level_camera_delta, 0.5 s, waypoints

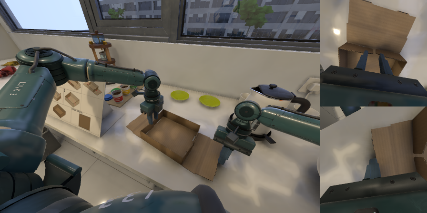R 235 413 193, -20 93 -32, -83 1 55, 0. L -34 381 379, 0 100 0, 58 0 82, 32. Base. Head 20 38. Camera 437, 0 62 78, 100 0 0

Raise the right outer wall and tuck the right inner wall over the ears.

R496487504504497498500 L499515501500500499504 B500500500
